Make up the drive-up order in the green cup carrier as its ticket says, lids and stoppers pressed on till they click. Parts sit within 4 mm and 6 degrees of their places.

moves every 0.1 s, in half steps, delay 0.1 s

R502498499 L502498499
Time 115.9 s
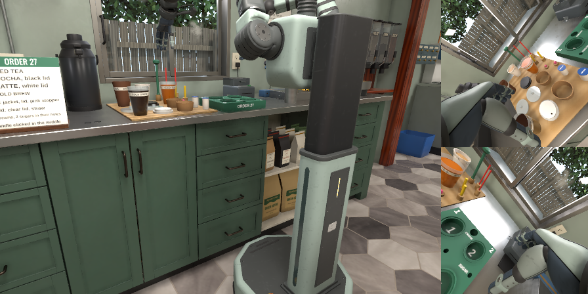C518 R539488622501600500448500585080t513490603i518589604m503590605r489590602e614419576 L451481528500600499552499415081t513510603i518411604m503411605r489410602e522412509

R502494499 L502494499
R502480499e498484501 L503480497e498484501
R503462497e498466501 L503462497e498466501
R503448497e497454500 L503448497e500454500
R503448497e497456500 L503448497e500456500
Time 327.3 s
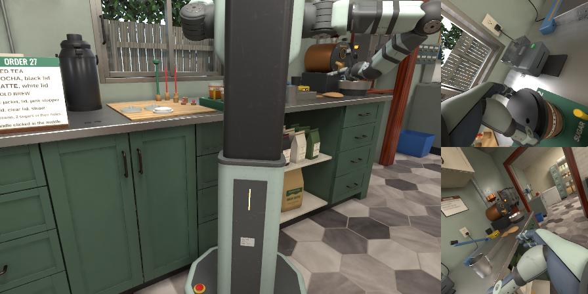C518 R639507564448518583585500553080t513484601i518594602m503595603r489595599e656463457 L525514630494600499526500403078t513507604i520418605m505415606r491464547e508423555

L497514497
L499516497
L499518497e496516511
L499522497e494518513
L497526497e493520515
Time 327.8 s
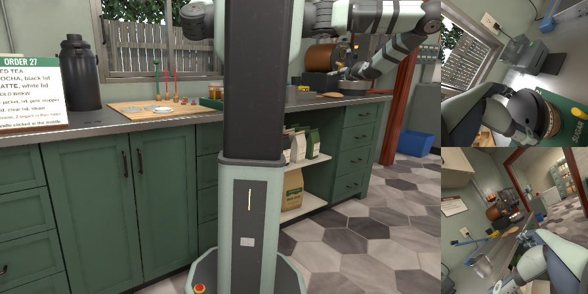C518 R639507564448518583585500553080t513484601i518594602m503595603r489595599e656463457 L525517630494600500526501404078t512507604i520418605m505416606r491464547e508426556

L497526497
Lt501476503i499511502m500510500
hold
hold
L497512497498502499500t501488503i500505501m500505501
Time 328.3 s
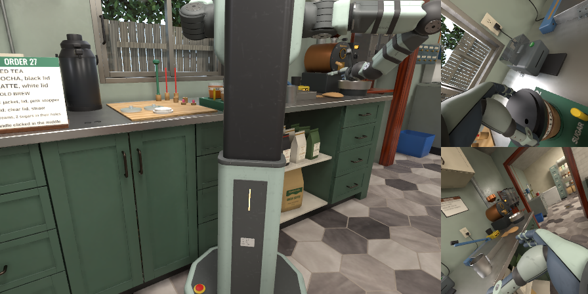C518 R639507564448518583585500553080t513484601i518594602m503595603r489595599e656463457 L525517630495600500526502404078t511508604i520418606m504416605r491464547e507427557

L496500499500502500500t501500500i500500499m500500501
L496498499i500499500
L496500499503500499500t501500500i500499500m500498500
Lt500499500i500499500
Lt500500501i500499500m500497499
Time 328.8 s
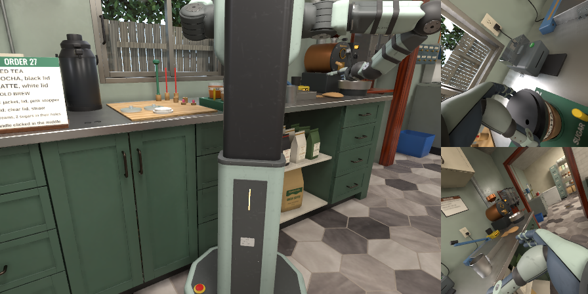C518 R639507564448518583585500553080t513484601i518594602m503595603r489595599e656463457 L525517630495600501526502403081t511510603i520417605m504416606r491464547e507426557

L497500497500500500500t500502499i500496499m500495499
Lt500503499m500496500
L499496497t500499500i500499500m500501500
L499478497i500501501
L495458496t501497501i500500501m501501500r501502508
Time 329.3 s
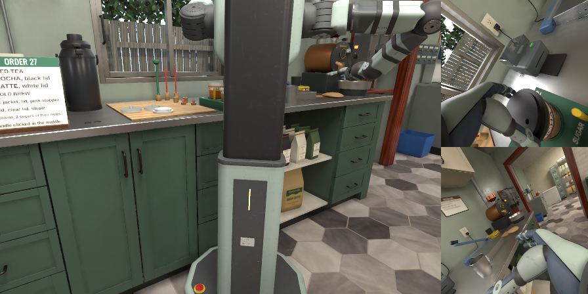C518 R639507564448518583585500553080t513484601i518594602m503595603r489595599e656463457 L525517630495600501526502403081t511511603i520413605m504412605r491464547e507425557

L482450490500506500500t501498501m501500500r501502509
L464456480500512500500t501498501
L438472465500522500500
L413486451501530498500
L403498442499534497500
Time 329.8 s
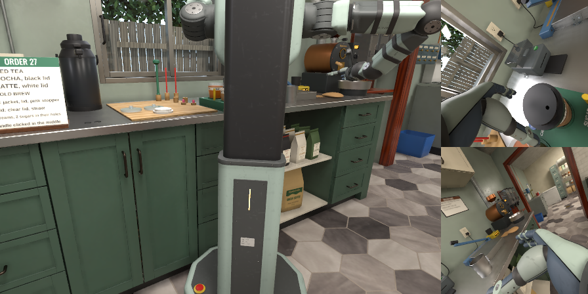C518 R639507564448518583585500553080t513484601i518594602m503595603r489595599e656463457 L516507625495600501514502401081t512508604i520415606m505413605r492466555e499415552

L403504437498536499500
L406510434498536499500
L410514433498536499500
L411518429498536499500
L412520428500538500500
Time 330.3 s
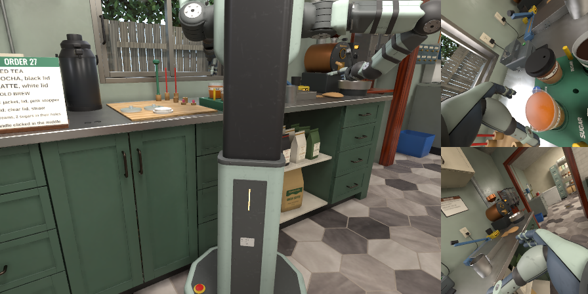C518 R639507564448518583585500553080t513484601i518594602m503595603r489595599e656463457 L492509609497600502482501402081t512508604i520415606m505413605r492466556e472406545

L414522426501538498500
L416522422498538499500
L418524421498536499500e395526441
L423526419498536499500e412526440
L428530416498538499500e448514454
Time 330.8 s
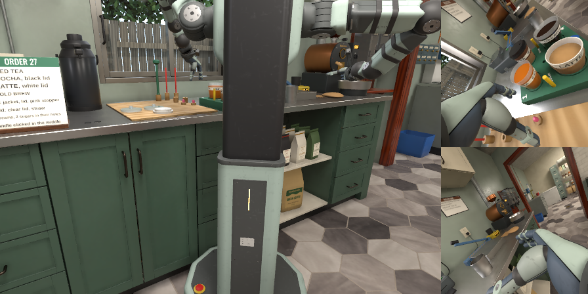C518 R638507564448518583585500553080t513484601i518594602m503595603r489595599e656463457 L471515589499600502452501412081t512508604i520415606m505413605r492466556e442409532

L431530415499538502500e486502479
L433530415499536502500e504498501
L435532414497536501500e508504520
L436534412497536501500e506514533
L439536409498534499500e500526540
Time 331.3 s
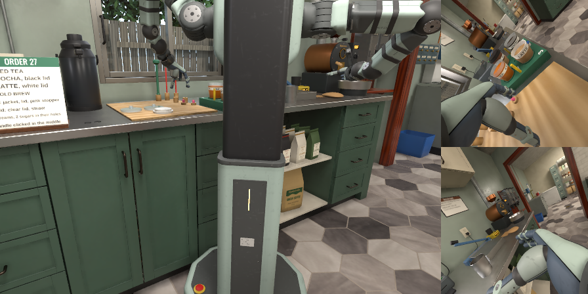C518 R639507564448518583585500553080t513484601i518594602m503595603r489595599e656463457 L454523567500600501426500433081t512508604i520415606m505413605r492466556e436411527

L443538410500534500500e485534527
L448540414500532500500
L457540425499526502500
L469538440497520501500
L481532460498514499500
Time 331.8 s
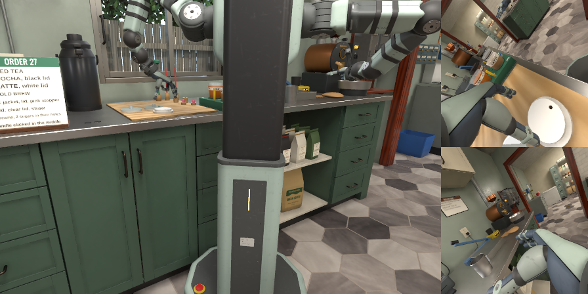C518 R638507564448518583585500553080t513484601i518594602m503595603r489595599e656463457 L440533546500600501411500455081t512508604i520415606m505413605r492466556e431420532

L490526480500508500500
L497514491
hold
L501500498
hold
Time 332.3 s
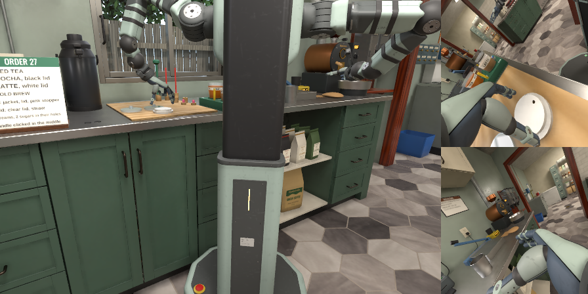C518 R638507564448518583585500553080t513484601i518594602m503595603r489595599e656463457 L438537542500600500408500460081t512508604i520415606m505413605r492466556e428425533

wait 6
L501498496
hold
hold
L501500498
hold
L501502498
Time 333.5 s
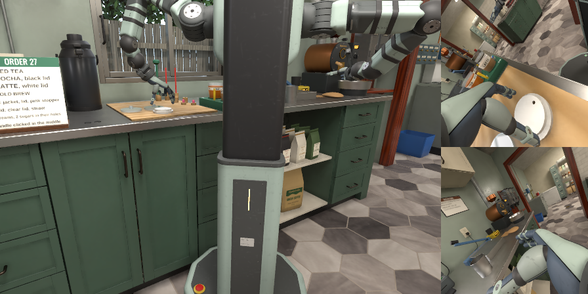C518 R638507564448518583585500553080t513484601i518594602m503595603r489595599e656463457 L439537542500600500408500460081t512508604i520415606m505413605r492466556e428425533

L502514501
L501528503500502500500
L499534502
L500528500
L501520498
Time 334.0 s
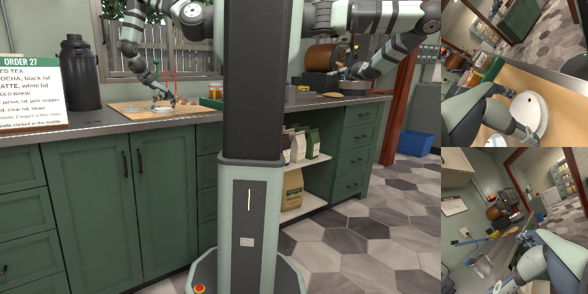C518 R638507564448518583585500553080t513484601i518594602m503595603r489595599e656463457 L439543543500600500408500461081t512508604i520415606m505413605r492466556e426429534

L501514498
L501506498
hold
Lt501493502i500501500m500503500r500500499
Lt501491502i500502500m500504500r500500498
hold
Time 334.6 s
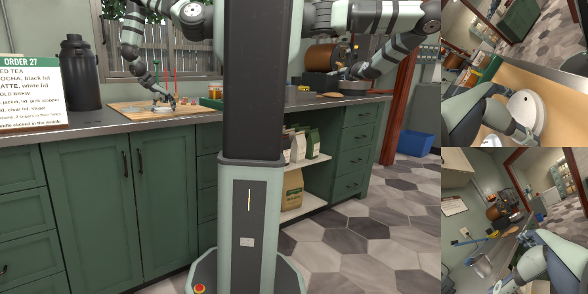C518 R638507564448518583585500553080t513484601i518594602m503595603r489595599e656463457 L439545543500600500408500461081t512510603i520415606m505413605r492466555e424431534

L499500497t501492502r500500498
L499498497
Lr500499498
Lt501491502i500501500m500505500
Li500503500
hold
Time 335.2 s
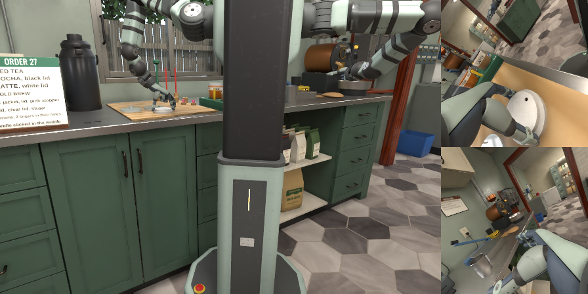C518 R638507564448518583585500553080t513484601i518594602m503595603r489595599e656463457 L439545543500600500408500461077t512507604i519417606m505416605r492465552e424431534

hold
hold
Lt500492502i500502500
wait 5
Lt501491502i500503500m500503501
Lt501490502m500504501
Lt501488502i500504500r500500499
hold
Lt501486502i500505500m500505500r500500498
hold
L499500497t501484502i500506500m500506500
L499486497
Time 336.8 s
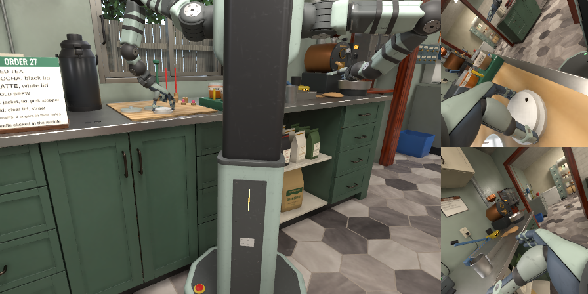C518 R638507564448518583585500553080t513484601i518594602m503595603r489595599e656463457 L439544543500600500408500461074t512505605i519419607m505419605r492465550e424431534

L499470497t501482502i500506500m500508500r500499499
L501464498t500481502i500507500
L501468498t500480502i500507500m500507500r500499498
L501480498t501478502i499508501m500508500
hold
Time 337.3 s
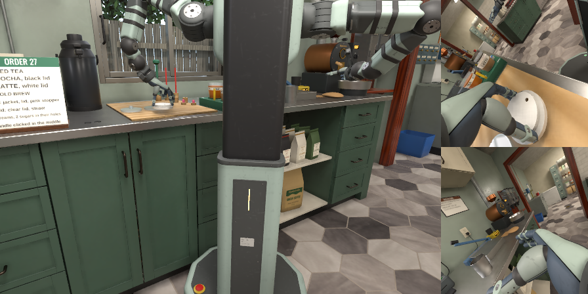C518 R638507564448518583585500553080t513484601i518594602m503595603r489595599e656463457 L439538543500600500408500461071t512504605i520420607m505420606r492464549e428426534

hold
hold
hold
L506482506
L515462518
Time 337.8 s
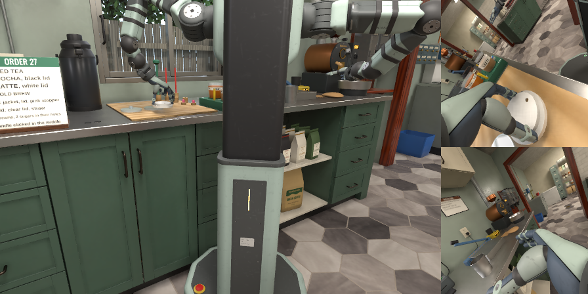C518 R638507564448518583585500553080t513484601i518594602m503595603r489595599e656463457 L439537543500600500408500461071t512503605i519420607m505420606r492464548e428425534

L534448538
L553446557
L566450568
L572456569
L577460569
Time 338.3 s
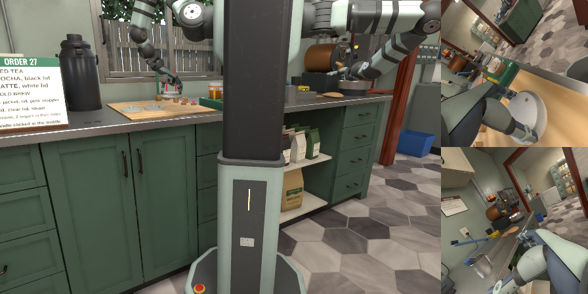C518 R638507564448518583585500553080t513484601i518594602m503595603r489595599e656463457 L449526555499600500408500461071t512503605i519420607m505420606r492464548e439414536

L582464566501500498500
L586468559
L590472554
L595474550
L599476546
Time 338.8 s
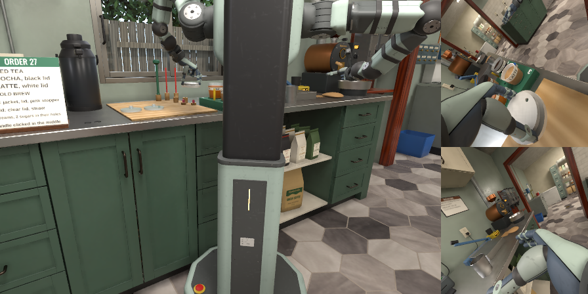C518 R638507564448518583585500553080t513484601i518594602m503595603r489595599e656463457 L471517572500600500408500461071t512503605i519420607m505420606r492464548e454407539

L601476539
L601480532
L603482527
L600486522
L588492514501498498500
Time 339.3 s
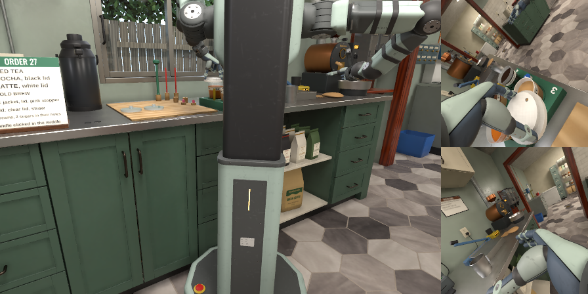C518 R639507564448518583585500553080t513484601i518594602m503595603r489595599e656463457 L498512582500600500408500461071t512503605i519420607m505420606r492464548e470404543

L572498506
L547504503
L529508501
L513506500
hold
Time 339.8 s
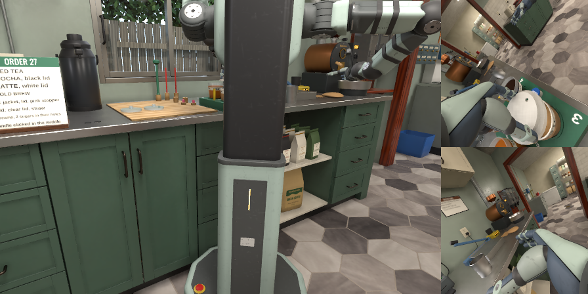C518 R639507564448518583585500553080t513484601i518594602m503595603r489595599e656463457 L515512584500600500408500460071t512503605i519420607m505420606r492464548e481405545

hold
hold
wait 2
L494500498
hold
hold
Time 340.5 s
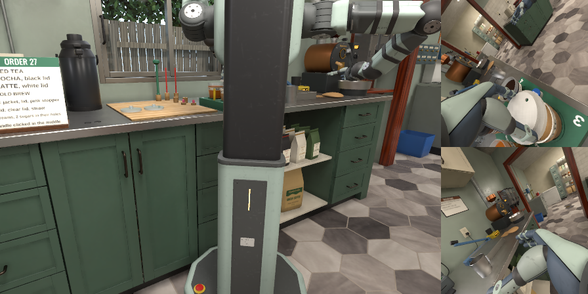C518 R639507564448518583585500553080t513484601i518594602m503595603r489595599e656463457 L515512584500600500408500460070t512503605i519420607m505420606r492464548e482405545

hold
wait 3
L494514500502500501500
L494532500504500499500
L494536500t503478501i499508500r499500499
L496530499
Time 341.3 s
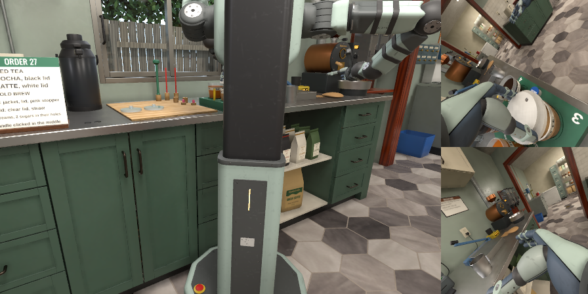C518 R639507564448518583585500553080t513484601i518594602m503595603r489595599e656463457 L515516584500600501408501460070t512503605i519420607m505420606r492464548e481407547

L496522499
L499516497
L499514497t500479501i500509500
L499514497
L496516499
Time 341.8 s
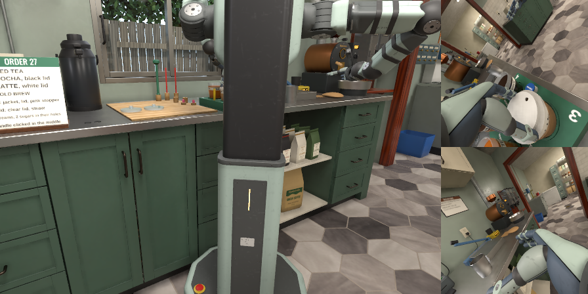C518 R639507564448518583585500553080t513484601i518594602m503595603r489595599e656463457 L515522585501600502408501460070t514503605i519420607m505420606r491464547e481411552

L496518499
L497524497
L497528497
hold
hold
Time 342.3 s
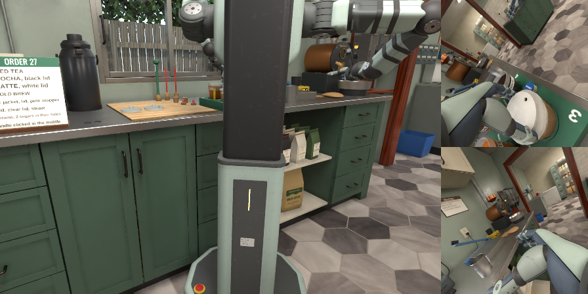C518 R639507564448518583585500553080t513484601i518594602m503595603r489595599e656463457 L515523585501600503408503460070t512504605i519421606m505420605r491464547e481413553

hold
L494512498t501489502i500504501m500504501
L496502499500500500500t500499500i500499500m500500501
L499500497t500501500m500499500
Lt500501500
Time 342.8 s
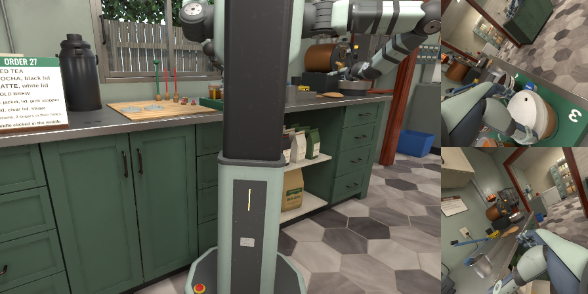C518 R639507564448518583585500553080t513484601i518594602m503595603r489595599e656463457 L515523585501600503408502460072t512505605i519420606m505420605r491464547e481413553

Lt500501500i500499500
L497500497i500498500m500498500
Lt500503500i500496500m500497500
Lt500503499m500497500
Lt500503499
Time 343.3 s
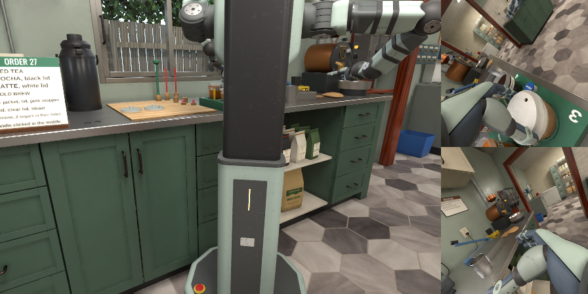C518 R639507564448518583585500553080t513484601i518594602m503595603r489595599e656463457 L515523585501600503408502460077t512507604i520417606m505417605r491464547e481412553

L497490497t501499500i500502499m500505500r501502509
L497472497t501498501i500506500m500509501
L492460498i500508499m500512500
L480464498500496500500i501509499m500512500
L456476499500490500500i501510500m500512500
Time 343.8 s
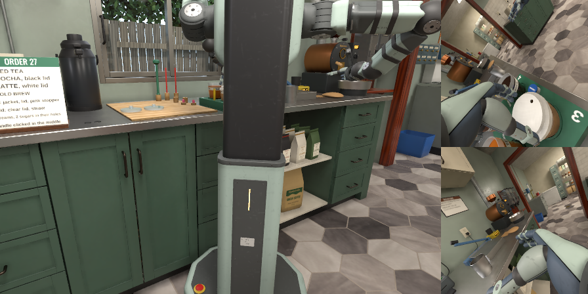C518 R639507564448518583585500553080t513484601i518594602m503595603r489595599e656463457 L514517585501600503408502460069t513506604i519423606m505426605r492466555e481409549

L426488501500484500500i500510500m500511500
L403496500500480500500i500511500m500505500
L392502497498478499500t500501500i500510500m500505500
L389506492498476499500i500505500m500504500
L389508487498476499500t500497501i500501500m500502500
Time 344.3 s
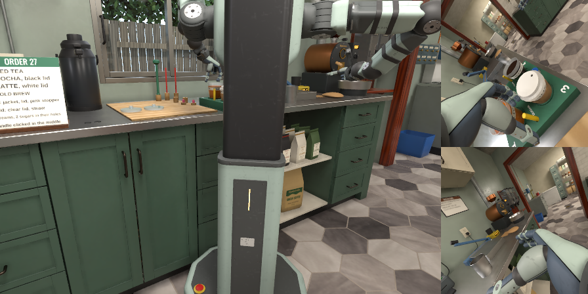C518 R638507564448518583585500553080t513484601i518594602m503595603r489595599e656463457 L493515585501600503416502445055t513506605i520439605m505438605r492466556e469406545

L391510486500476500500t500487502i499504499m500505499r500500498
L392512484499476502500t500498500i500502500m500501500r499500500
L391514480499476502500t500497499
L392514478500474500500t500498498r500500501
L393514474500474500500t500493499
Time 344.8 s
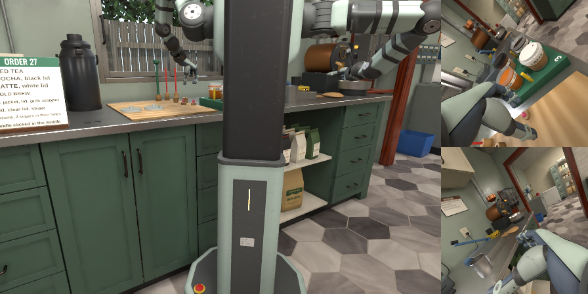C518 R639507564448518583585500553080t513484601i518594602m503595603r489595599e656463457 L465518581500600502430502428047t513500605i520441605m505441605r491466555e452408539

L394516470498476499500t500490500
L397518467498476499500t500489500
L398518465499476502500t500488500
L399520461499476502500t500495500
L400520457498476499500t500491499i499505499m500504499r500500499e462526488
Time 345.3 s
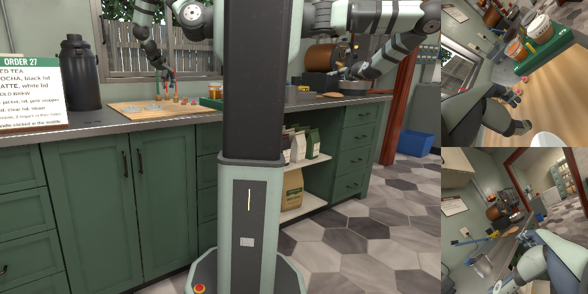C518 R638507564448518583585500553080t513484601i518594602m503595603r489595599e656463457 L438523573500600501448501415032t513486605i520441605m505441605r492466555e438413532

L403522454498476499500t500499500i500499500m500499500r500501500e466532495
L404524452500476500500t500496500i500499500m500499500r500501500e462534488
L408528452500476500500r500500501e458536480
L412528448500476500500e462542488
L421530451500480500500e467542491
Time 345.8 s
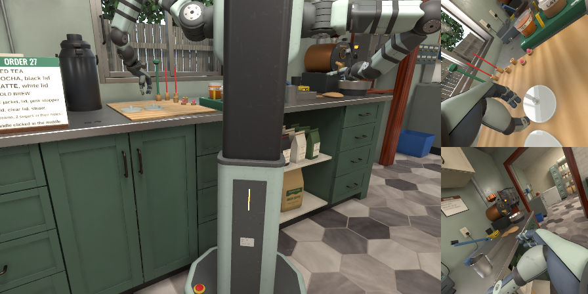C518 R638507564448518583585500553080t513484601i518594602m503595603r489595599e656463457 L413529562500600501468501405028t513481605i520441605m505441605r492467556e427421528

L436530458500484500500
L455526471500488500500
L475524481499492502500
L489516490
hold
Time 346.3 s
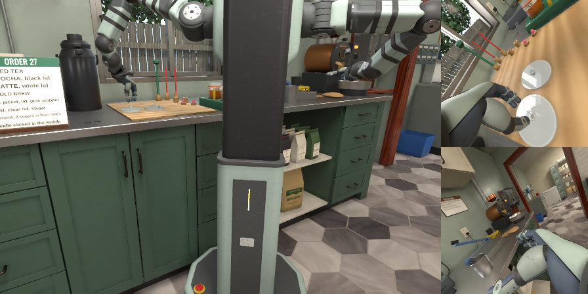C518 R638507564448518583585500553080t513484601i518594602m503595603r489595599e656463457 L400536554500600500479500402027t513481605i520441605m505441605r492466556e420430525

L499500497
L501500498
hold
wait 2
L503498499
hold
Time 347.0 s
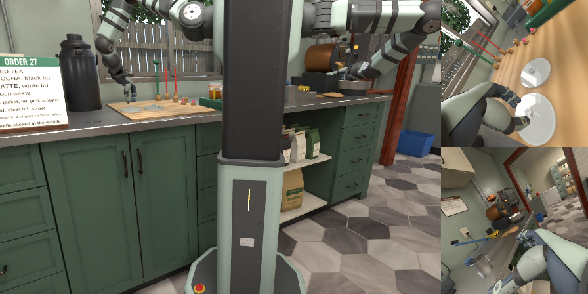C518 R638507564448518583585500553080t513484601i518594602m503595603r489595599e656463457 L399537553500600500479500402027t513481605i520441605m505441605r492466556e419431525

L503498499
hold
hold
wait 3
L499514496
L497528495501500498500
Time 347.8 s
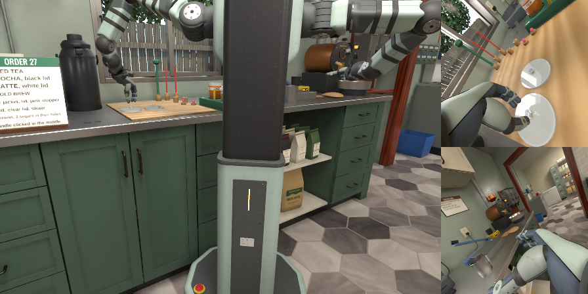C518 R638507564448518583585500553080t513484601i518594602m503595603r489595599e656463457 L400537554500600500479500402027t513481605i520441605m505441605r492466556e420431525

L497532495
L499528496
L501520498
L501512498
L501506498
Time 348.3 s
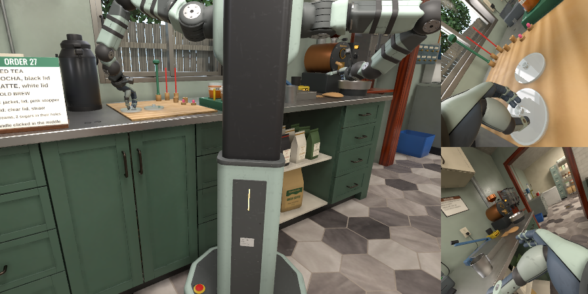C518 R638507564448518583585500553080t513484601i518594602m503595603r489595599e656463457 L399544553501600500479500402028t513481605i520441605m505441605r492466556e416437524

L501506498
L501506498500498500500t500499500
hold
L499506497
Lt501498500i500502500m500501500
L499502497t501495500i500505500m500505500
L499500497
